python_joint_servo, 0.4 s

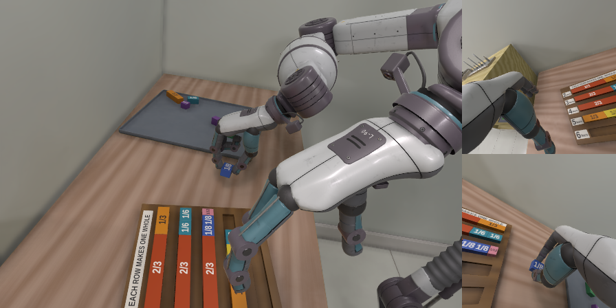R joints 82 54 -78 126 24 -93 94, 643 -210 83, 9 -5 -100, 90 -41 10, 9, tips 21 37 153, 24 78 155, 9 56 79. L joints 83 57 -51 128 48 -96 66, 650 233 262, 0 0 -100, -98 -18 0, 119, tips 22 14 152, 30 -130 154, 6 -130 154. Torso joints 468. Base. Camera 799 489 543, -19 -84 -51, -98 15 13
right.servo_j([1.432, 0.935, -1.359, 2.200, 0.419, -1.631, 1.639])
right.gripper.move(0.009)
right.move_thumb(0.021, 0.037, 0.153)
right.move_index(0.024, 0.078, 0.155)
right.move_middle(0.009, 0.056, 0.079)
left.servo_j([1.445, 0.989, -0.891, 2.234, 0.836, -1.684, 1.159])
left.gripper.move(0.119)
left.move_thumb(0.022, 0.014, 0.152)
left.move_index(0.030, -0.130, 0.154)
left.move_middle(0.006, -0.130, 0.154)
torso.move(0.468)
base.move(0.000, 0.000, 0.000)

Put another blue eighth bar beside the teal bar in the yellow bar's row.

right.servo_j([1.449, 0.794, -1.427, 2.190, 0.299, -1.566, 1.552])
right.gripper.move(0.000)
right.move_thumb(0.023, 0.039, 0.152)
right.move_index(0.024, 0.076, 0.154)
right.move_middle(0.009, 0.055, 0.084)
left.servo_j([1.443, 0.989, -0.891, 2.234, 0.836, -1.682, 1.160])
